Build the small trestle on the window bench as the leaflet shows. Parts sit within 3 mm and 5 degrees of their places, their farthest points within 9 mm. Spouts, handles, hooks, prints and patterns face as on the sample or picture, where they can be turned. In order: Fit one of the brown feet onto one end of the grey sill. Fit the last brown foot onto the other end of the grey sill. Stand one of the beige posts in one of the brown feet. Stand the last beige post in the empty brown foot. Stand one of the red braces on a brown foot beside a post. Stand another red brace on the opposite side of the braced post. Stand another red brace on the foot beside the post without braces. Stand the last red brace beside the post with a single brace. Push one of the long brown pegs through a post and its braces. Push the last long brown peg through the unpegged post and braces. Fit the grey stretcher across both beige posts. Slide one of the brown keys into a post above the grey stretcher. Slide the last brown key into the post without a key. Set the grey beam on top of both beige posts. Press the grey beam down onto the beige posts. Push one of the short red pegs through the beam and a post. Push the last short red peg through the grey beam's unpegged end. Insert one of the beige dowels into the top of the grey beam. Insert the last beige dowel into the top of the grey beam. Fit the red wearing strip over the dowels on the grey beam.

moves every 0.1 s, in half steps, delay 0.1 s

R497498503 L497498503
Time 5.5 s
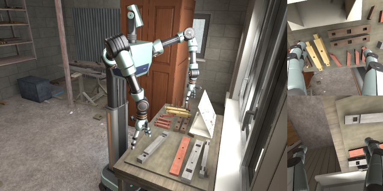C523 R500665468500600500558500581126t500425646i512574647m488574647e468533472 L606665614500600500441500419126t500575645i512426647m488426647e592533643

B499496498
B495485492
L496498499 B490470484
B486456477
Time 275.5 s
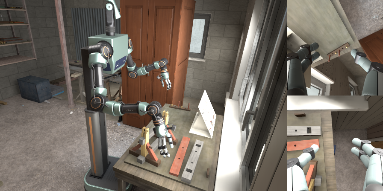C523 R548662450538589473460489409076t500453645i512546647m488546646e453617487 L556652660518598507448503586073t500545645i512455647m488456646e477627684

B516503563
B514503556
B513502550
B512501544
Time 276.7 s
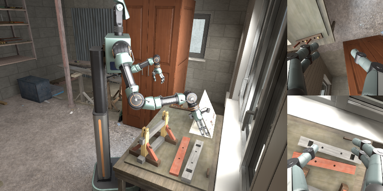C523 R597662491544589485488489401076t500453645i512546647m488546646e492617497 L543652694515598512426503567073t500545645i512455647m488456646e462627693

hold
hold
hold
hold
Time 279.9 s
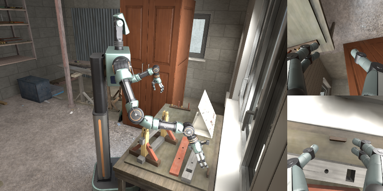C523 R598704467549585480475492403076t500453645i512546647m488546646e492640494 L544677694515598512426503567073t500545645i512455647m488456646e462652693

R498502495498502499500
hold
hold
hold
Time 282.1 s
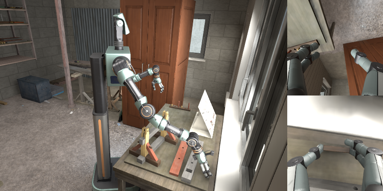C523 R606718463548585480474492404050t500466645i512529646m488536647e509637503 L544677694515598512426503567073t500545645i512455647m488456646e462652693

Rt500502500i500503501
Rt500502500m500494500
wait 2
R499476502
R499454502
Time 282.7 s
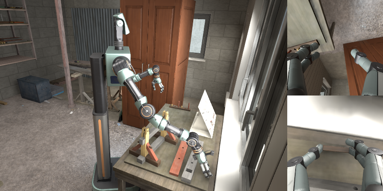C523 R606716463549585480474492404051t500465646i512531647m488536647e508637502 L544677694515598512426503567073t500545645i512455647m488456646e462652693

R495440504i500501500m500495499
R498434513499498497500
R503426533500494496500
R508424554500492496500
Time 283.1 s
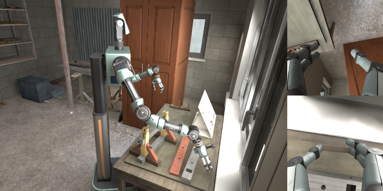C523 R606703467550584481476492403052t500465646i512532647m488536647e501639498 L544677694515598512426503567073t500545645i512455647m488456646e462652693

R511420566500490496500t500504499m500494499
R513416572501490494500i500499500
R513416572503490495500t500505499m500493499
R512416569503490495500
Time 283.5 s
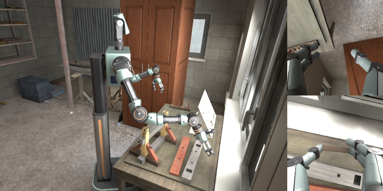C523 R609685482555582485483493402051t500465646i512531647m488536647e497640497 L544677694515598512426503567073t500545645i512455647m488456646e462652693

R511420566501490494500
R512422565500490496500m500494499
R508436554502492496500
R505456539502494496500t500504499
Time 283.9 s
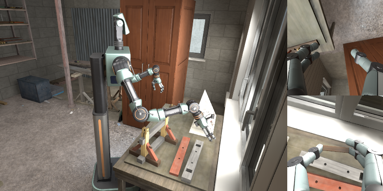C523 R612669495558580489489494401051t500465646i512531647m488536647e500640499 L544677694515598512426503567073t500545645i512455647m488456646e462652693

R502476519
hold
R498498499
Rt500505499m500493499
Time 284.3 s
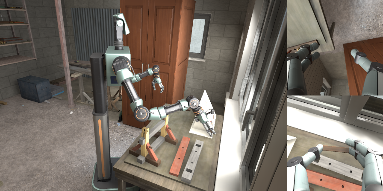C523 R612667497559580490490495401051t500465645i512531647m488536647e500640500 L544677694515598512426503567073t500545645i512455647m488456646e462652693

Ri500499499
hold
B497502497
B489507488
Rm500492499 B477514476
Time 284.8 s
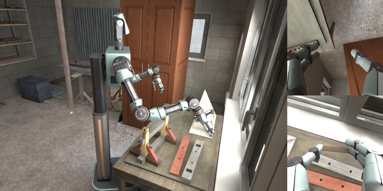C523 R610667496559580489489495401050t500466645i512530646m488536647e497640500 L544678693515598512427503568073t500545645i512455647m488456646e461652694

Rt500506499 B466521464
B458526455
B451531448
B448533445
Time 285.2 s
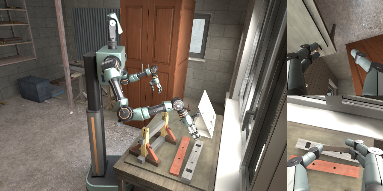C523 R576666485557580482477495403050t500466645i512530646m488536647e466640502 L536677689517598510436503577073t500545645i512455647m488456646e455652700

B447534443
B451532446
B458528454
B465523461
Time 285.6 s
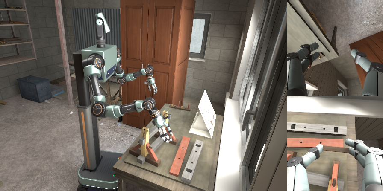C523 R534666478554580473461495408050t500466645i512530646m488536647e429640513 L527677686518598507449503586073t500545645i512455647m488456646e450652709

B475516472
B487508486
R505504495500500502500
R505506495
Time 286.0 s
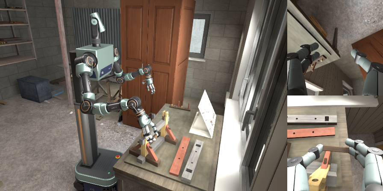C523 R520666477552580470457494410050t500466645i512530646m488536647e417640518 L524677685519598506454504589073t500545645i512455647m488456646e448652712

hold
hold
hold
hold
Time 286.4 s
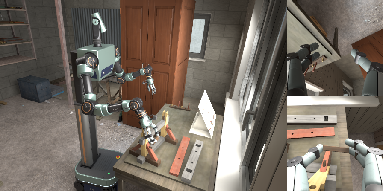C523 R521667476552580470457494410050t500466645i512530646m488536647e417640517 L525677684518598506453503588073t500545645i512455647m488456646e448652712

hold
hold
hold
hold
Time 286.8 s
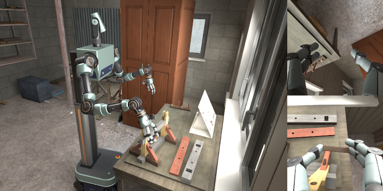C523 R521667476552580470457494410050t500466645i512530646m488536647e417640518 L525677685518598506454503588073t500545645i512455647m488456646e448652712

R491482511
R483464522500500502500
R476448533499502506500
R468438545499502508500
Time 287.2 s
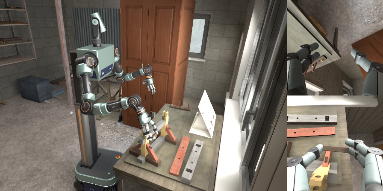C523 R518660481550581469456493410050t500466645i512530646m488536647e416640517 L525677685518598506454503588073t500545645i512455647m488456646e448652712

R463440556501502508500
R460450562501502508500
R461466558501502508500
R466488548501500508500
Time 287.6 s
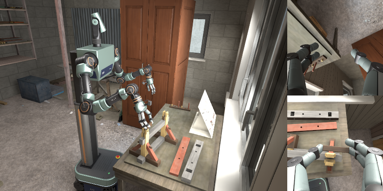C523 R510650493545584469455491411050t500466645i512530646m488536647e415641517 L525677685518598506454503588073t500545645i512455647m488456646e448652712

R478510530
R490522513500500502500
R498516502
hold
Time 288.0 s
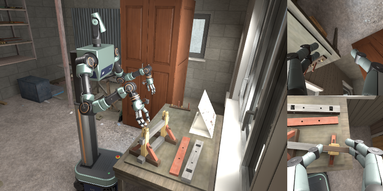C523 R508653497543585469456489411050t500466645i512530646m488536647e414643520 L525677685518598506454503588073t500545645i512455647m488456646e448652712

hold
R498498502
R498500502
R498506502
R498510502500500502500
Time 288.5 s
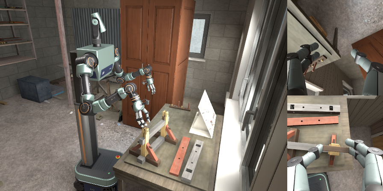C523 R508654497543585469456490411050t500466645i512530646m488536647e413643520 L525677685518598506454503588073t500545645i512455647m488456646e448652712

R498508502
hold
hold
hold
R496502502
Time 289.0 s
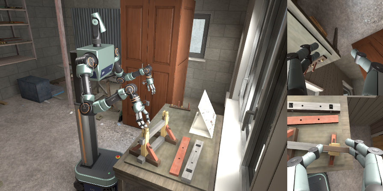C523 R508655497542585469456489411050t500466645i512530646m488536647e414644521 L525677685518598506454503588073t500545645i512455647m488456646e448652712

R496506502
R498508500
R498508500502500500500
R498510502
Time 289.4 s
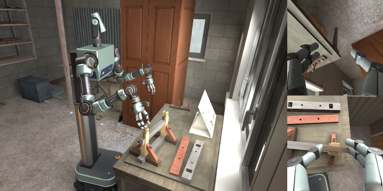C523 R508657497542585469456489411050t500466645i512530646m488536647e413644521 L525677685518598506454503588073t500545645i512455647m488456646e448652712

R498508502
R498504502
hold
hold
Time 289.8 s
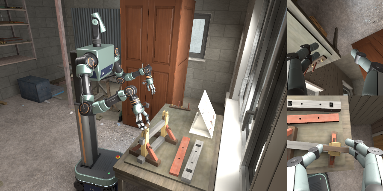C523 R508659497542585469456490411050t500466645i512530646m488536647e412645522 L525677685518598506454503588073t500545645i512455647m488456646e448652712

R498498500
hold
hold
R498510502
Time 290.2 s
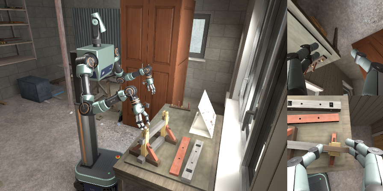C523 R508659497542585469456490411050t500466645i512530646m488536647e412645522 L525677685518598506454503588073t500545645i512455647m488456646e448652712

R498522502
R498530502
R498530500498500500500
R498530500
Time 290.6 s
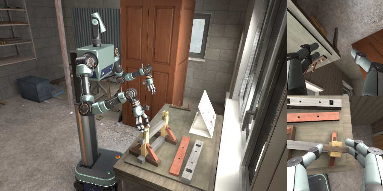C523 R508665497542585469456489411050t500466645i512530646m488536647e411647524 L525677685518598506454503588073t500545645i512455647m488456646e448652712

R498528502
R498524502500500502500
R498522502
R498516500
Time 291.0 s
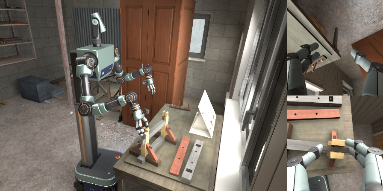C523 R508671497541586469456488411050t500466645i512530646m488536647e410648527 L525677685518598506454503588073t500545645i512455647m488456646e448652712

R498512500
hold
R498500502i500498500m500491498
Rt500505500
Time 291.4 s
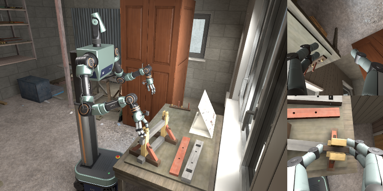C523 R508672497541586469456489411050t500466645i512531646m488536647e410649527 L525677685518598506454503588073t500545645i512455647m488456646e448652712

hold
Rt500504500m500493499
Rt500501500i500499500m500498500
R498498502t500499499i500501500m500501500
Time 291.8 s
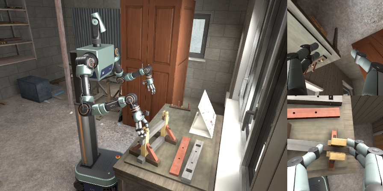C523 R508672497541586469456489411051t500466646i512531646m488536646e409649527 L525677685518598506454503588073t500545645i512455647m488456646e448652712

Rt500498499i500502500m500502500
Rt500497500i500504500m500503500
Rt500496500i500505500m500504500
R496494502t500491500i500511500m500508500
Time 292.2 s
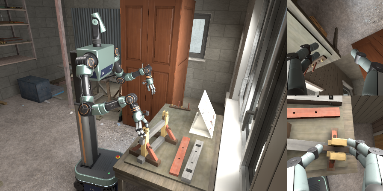C523 R508672497541586469456489411057t500462645i512534646m488539647e409649527 L525677685518598506454503588073t500545645i512455647m488456646e448652712

R489480507t500492500m500505500
R480464512
R476450517m500501500
R471444521
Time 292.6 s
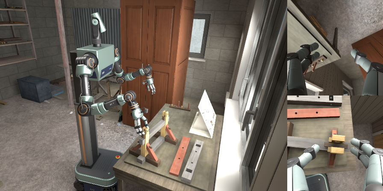C523 R504666499541586469456488411071t500455645i512543646m488544647e408648525 L525677685518598506454503588073t500545645i512455647m488456646e448652712

R474448519i500501501
R478460513
R487476508
hold
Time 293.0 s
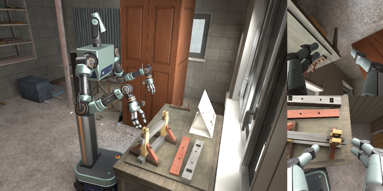C523 R500657502541586469456488411072t500455645i512544647m488544647e406645521 L525677685518598506454503588073t500545645i512455647m488456646e448652712

hold
hold
hold
hold
R498490486500494504500t500498500i500502500m500502500
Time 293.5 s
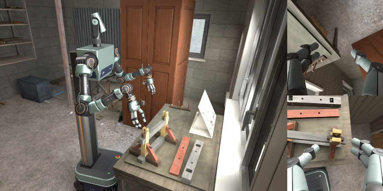C523 R500657502541586469456488411072t500455645i512544647m488544647e406645521 L525677685518598506454503588073t500545645i512455647m488456646e448652712

R498484469497488508500
R498482451497480512500
R497480439496474516500
R496484433496472520500
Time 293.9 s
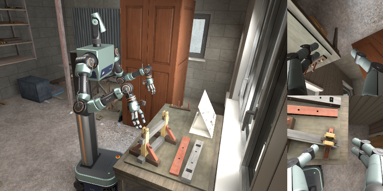C523 R500654493537588472470483406076t500453645i512546647m488546647e407637511 L525677685518598506454503588073t500545645i512455647m488456646e448652712

R496490433496470520500
R496498431494470519500
R496506431494470519500
R496514435494470519500
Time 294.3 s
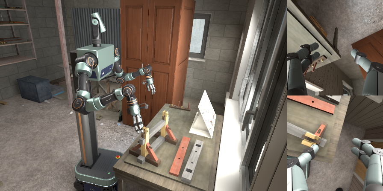C523 R500654478529593476495477403076t500453645i512546647m488546647e410630506 L525677685518598506454503588073t500545645i512455647m488456646e448652712

R495518439494472517500
R496518451494478513500
R498514468497486510500
R498508484497492506500
